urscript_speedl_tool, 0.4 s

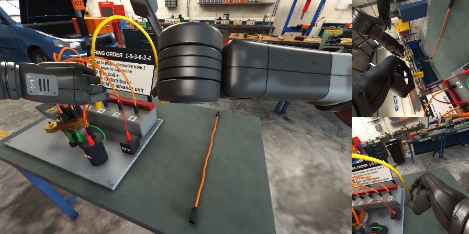R -41 170 340, -59 65 48, 64 1 77, 0, tips 17 39 106, 19 55 109, 7 45 62, -10 44 56, -22 42 50. L -186 167 324, 18 44 88, -98 0 20, 0, tips 18 -38 107, 19 -53 108, 6 -45 63, -10 -43 56, -22 -42 50. Base. Head 0 30. Camera 499, 0 60 80, 100 0 0

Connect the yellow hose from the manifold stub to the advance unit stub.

speedl(in_tool([-0.001, 0.001, -0.001, 0.00, 0.00, 0.00]), a=5) # right
rq_move(255) # right
set_thumb([0.000, 0.000, 0.000]) # right
set_index([0.000, 0.000, 0.000]) # right
set_middle([0.000, 0.000, 0.000]) # right
set_ring([0.000, 0.000, 0.000]) # right
set_little([0.000, 0.000, 0.000]) # right
speedl(in_tool([0.000, -0.002, 0.000, 0.00, 0.00, 0.01]), a=5) # left
rq_move(255) # left
set_thumb([0.000, 0.000, 0.000]) # left
set_index([0.000, 0.000, 0.000]) # left
set_middle([0.000, 0.000, 0.000]) # left
set_ring([0.000, 0.000, 0.000]) # left
set_little([0.000, 0.000, 0.000]) # left
set_base([-0.011, 0.076, -0.047])
set_head([0.00, 0.00])
